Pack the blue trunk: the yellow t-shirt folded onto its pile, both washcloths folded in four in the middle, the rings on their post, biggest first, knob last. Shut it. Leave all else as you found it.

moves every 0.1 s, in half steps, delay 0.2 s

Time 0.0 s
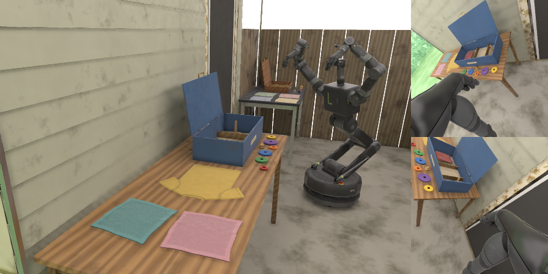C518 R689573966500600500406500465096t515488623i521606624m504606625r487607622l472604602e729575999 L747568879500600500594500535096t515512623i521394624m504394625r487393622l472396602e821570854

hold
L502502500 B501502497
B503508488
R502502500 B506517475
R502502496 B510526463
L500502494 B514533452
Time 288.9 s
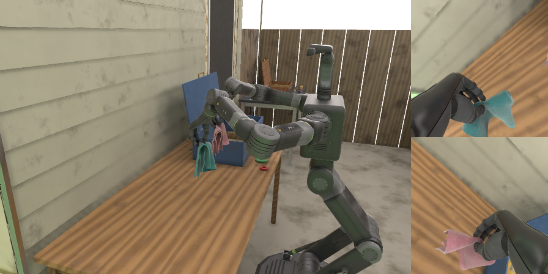C518 R516616651513599496406514531006t511537624i522558625m504559626r487553622l472554609e579584703 L497616586512599494590486459004t511461623i521443625m503441625r488447622l472446609e548590509

B502422500
B502424500
B502425500
B502426500
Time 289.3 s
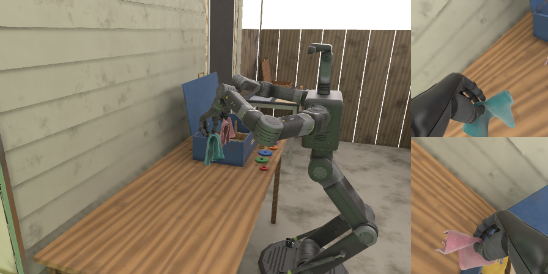C518 R527616682513599495406514531006t511537624i522558625m504559626r487553622l472554609e590584734 L508616617512599494590486459004t511461623i521443625m503441625r488447622l472446609e559590540

B502425500
B502427500
B502430500
B501431499
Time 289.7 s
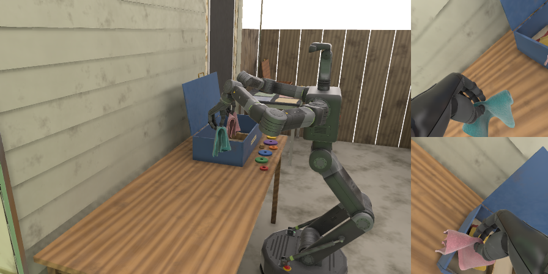C518 R538616712513599495406514531006t511537624i522558625m504559626r487553622l472554609e600584765 L519616647512599494590486459004t511461623i521443625m503441625r488447622l472446609e570590571

L502500500 B501434499
B502437500
B502438500
B502441500
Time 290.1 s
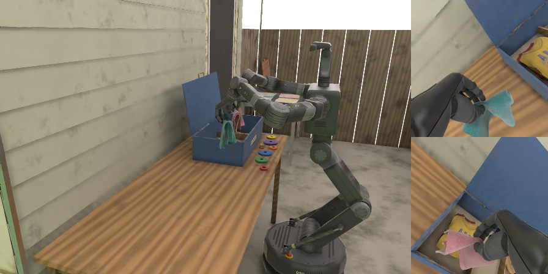C518 R548616740513599495406514531006t511537624i522558625m504559626r487553622l472554609e610584792 L528616675512599494590486458004t511461623i521443625m503441625r488447622l472446609e579590598

B501445500
B501449500
B501452500
B501456500
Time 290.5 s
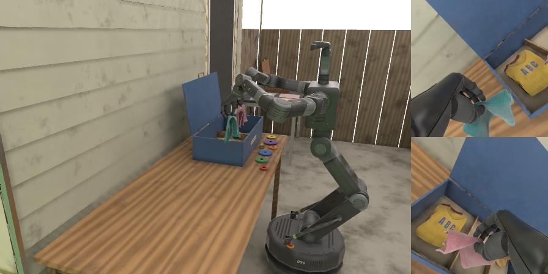C518 R556616763513599495406514531006t511537624i522558625m504559626r487553622l472554609e619584816 L537616698512599494590486459004t511461623i521443625m503441625r488447622l472446609e588590622

B501459500
B501463500
B501468500
B501472500
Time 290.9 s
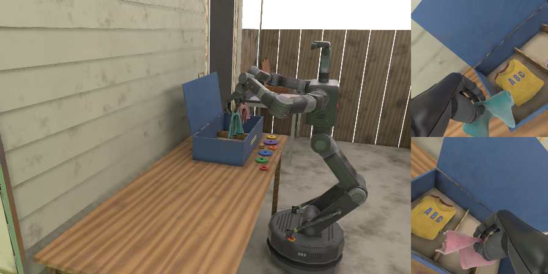C518 R562616780513599495406514531006t511537624i522558625m504559626r487553622l472554609e625584834 L543616716512599494590486458004t511461623i521443625m503441625r488447622l472446609e594590640

B501476500
B500480500
B500485500
B500490500
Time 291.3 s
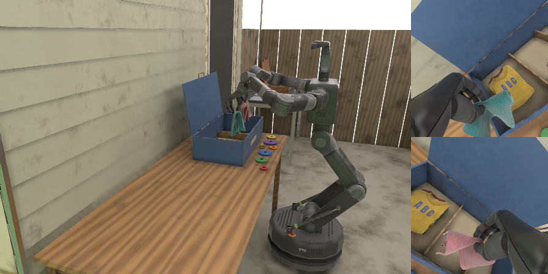C518 R566616791513599495406514531006t511537624i522558625m504559626r487553622l472554609e629584846 L547616726512599494590486459004t511461623i521443625m503441625r488447622l472446609e598590652

B501494500
hold
hold
hold
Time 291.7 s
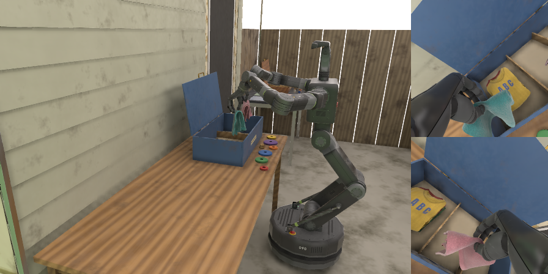C518 R567616795513599495406514531006t511537624i522558625m504559626r487553622l472554609e631584851 L548616730512599494590486458004t511461623i521443625m503441625r488447622l472446609e600590657

hold
hold
hold
hold
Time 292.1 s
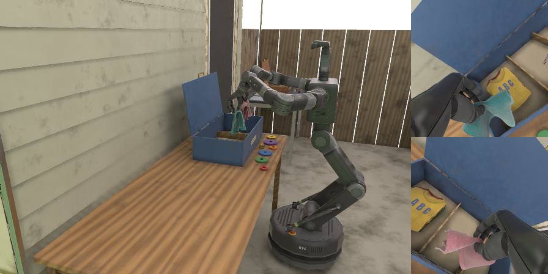C518 R567616795513599495406514531006t511537624i522558625m504559626r487553622l472554609e631584851 L548616730512599494590486458004t511461623i521443625m503441625r488447622l472446609e600590657

hold
hold
hold
hold
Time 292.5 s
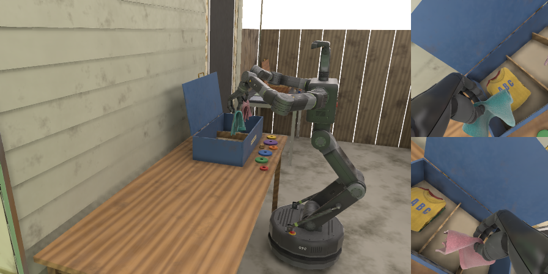C518 R567616795513599495406514531006t511537624i522558625m504559626r487553622l472554609e631584851 L548616730512599494590486458004t511461623i521443625m503441625r488447622l472446609e600590657

hold
hold
hold
hold
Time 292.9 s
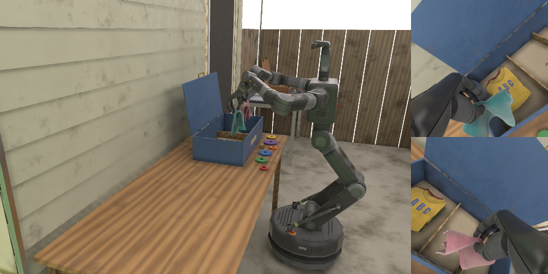C518 R567616795513599495406514531006t511537624i522558625m504559626r487553622l472554609e631584851 L548616730512599494590486458004t511461623i521443625m503441625r488447622l472446609e600590657

hold
hold
hold
hold
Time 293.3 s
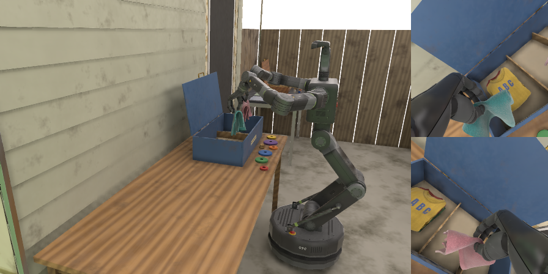C518 R567616795513599495406514531006t511537624i522558625m504559626r487553622l472554609e631584851 L548616730512599494590486458004t511461623i521443625m503441625r488447622l472446609e600590657

hold
hold
R502508502
R502518502t505513496
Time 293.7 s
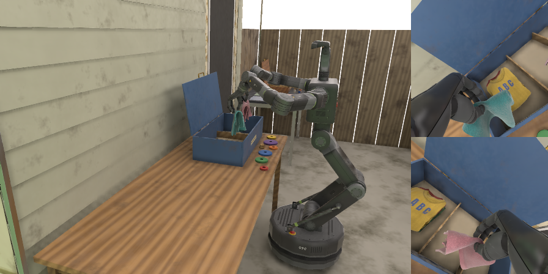C518 R567616795513599495406514531006t511537624i522558625m504559626r487553622l472554609e631584851 L548616730512599494590486458004t511461623i521443625m503441625r488447622l472446609e600590657

R504532504500502498500t505512496i499492497m500495498
R504542504t505511497i499493498
R504552506498502498500
R504560506498502498500t505511497
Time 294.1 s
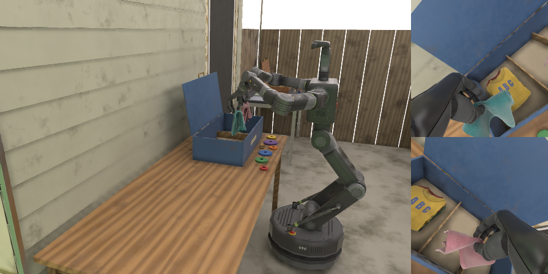C518 R567620795514599495406515532006t511537624i522558625m504559626r487553622l472554609e631586851 L548616730512599494590486458004t511461623i521443625m503441625r488447622l472446609e600590657

R504562506r500498500
R502562504500502498500t505511497
R502562504498502496500
R502562504498502496500e502528502
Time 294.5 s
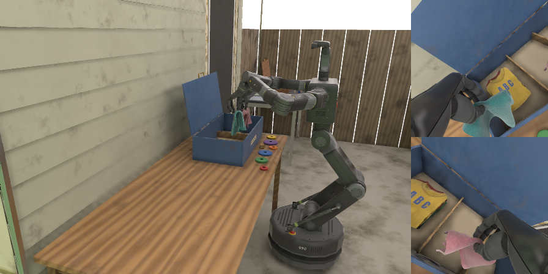C518 R567632796515599494407516533007t511537624i522558626m504559626r487553622l472554609e631592853 L548616730512599494590486458004t511461623i521443625m503441625r488447622l472446609e600590657

R502564504498502496500e504526504
R502562502498502496500
R502556502498502496500
R502548502498502496500
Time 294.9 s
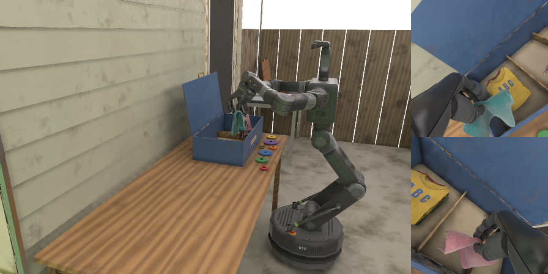C518 R567644796518598493408519534007t511536624i522557626m504558626r487552622l472554609e632598853 L548616730512599494590486458004t511461623i521443625m503441625r488447622l472446609e600590657

R502538502
R502528500
R502516500500500498500
hold
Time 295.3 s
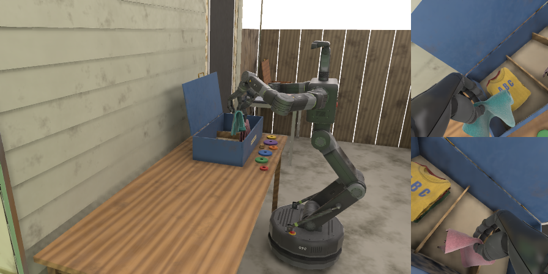C518 R568653797520598492409522534007t511536624i522557626m504558625r487552622l472554609e632603853 L548616730512599494590486458004t511461623i521443625m503441625r488447622l472446609e600590657

hold
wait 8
R498506502
R496514504498500498500
R492524504
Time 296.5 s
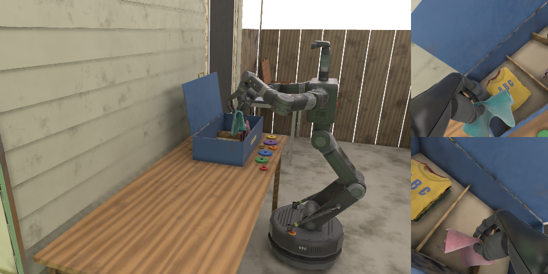C518 R568654797521597492409523534007t511536624i522557626m504558625r487552622l472554609e632604852 L548616730512599494590486458004t511461623i521443625m503441625r488447622l472446609e600590657

R488530505498500496500
R484536507498500496500
R479538511
R475540513
